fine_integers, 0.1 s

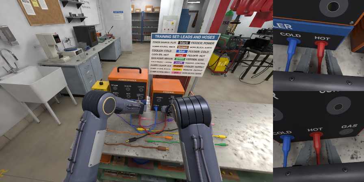R 660 -180 74, 71 -1 -71, -2 -100 0, 29. L 660 45 73, 71 2 -70, 2 -100 -1, 29. Base. Camera 61 8 690, 80 8 -59, 10 -100 0
65981,-18026,7361,28974,-298,12024,2934,66039,4489,7330,-28815,-283,-12064,2935,0,0,0

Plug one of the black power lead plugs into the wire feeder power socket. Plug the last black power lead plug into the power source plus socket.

64320,-19452,9096,28763,-1333,11830,2934,64348,6347,9150,-28418,-1848,-11886,2935,-2,0,0
